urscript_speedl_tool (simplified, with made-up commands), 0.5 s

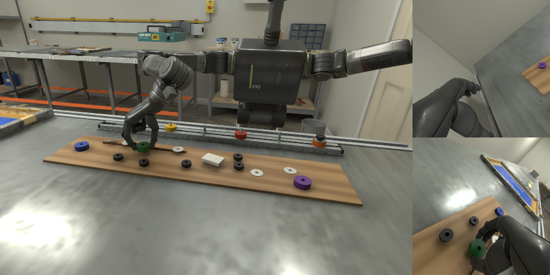R -177 308 608, 0 100 0, -99 0 -15, 31, tips 15 21 124, 24 68 125, 6 68 125, -10 40 62, -21 39 56. L 562 4 580, 0 100 0, 20 0 98, 96, tips 15 12 123, 21 -106 124, 4 -106 125, -13 -107 122, -28 -104 102. Base. Camera 337, 1 42 91, 100 -2 0

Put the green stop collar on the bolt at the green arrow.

right: speedl(in_tool([-0.003, -0.106, -0.104, 0.00, 0.00, -0.25]), a=5)
right: rq_move(212)
right: set_thumb([0.001, 0.007, -0.002])
right: set_index([0.000, 0.000, 0.000])
right: set_middle([0.000, -0.002, -0.002])
right: set_ring([0.000, 0.002, -0.006])
right: set_little([-0.001, 0.002, -0.005])
left: speedl(in_tool([0.000, 0.000, 0.000, 0.00, 0.00, 0.00]), a=5)
left: rq_move(0)
left: set_thumb([0.000, 0.000, 0.000])
left: set_index([0.000, 0.000, 0.000])
left: set_middle([0.000, 0.000, 0.000])
left: set_ring([0.000, 0.000, 0.000])
left: set_little([0.000, 0.000, 0.000])
set_base([0.000, 0.000, 0.000])
